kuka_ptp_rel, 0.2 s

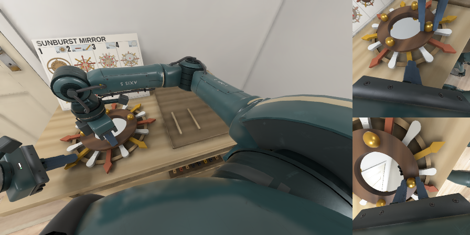R joints 85 17 -80 101 -93 99 163, 407 -9 849, 0 0 -100, -98 -18 0, 24. L joints 109 61 -123 126 -90 26 152, 422 113 836, 31 -65 -70, -94 -13 -30, 0. Torso joints 258. Base. Head -37 46. Camera 93 -49 1187, 56 -42 -72, -61 -80 0

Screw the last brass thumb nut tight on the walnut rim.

R: PTP_REL {A1 -0.01, A2 -0.19, A3 0.00, A4 -0.36, A5 0.11, A6 0.11, A7 0.56}
R: GRIP(14.0)
L: PTP_REL {A1 -0.03, A2 0.01, A3 0.00, A4 -0.04, A5 0.08, A6 -0.01, A7 -0.10}
L: GRIP(0.4)
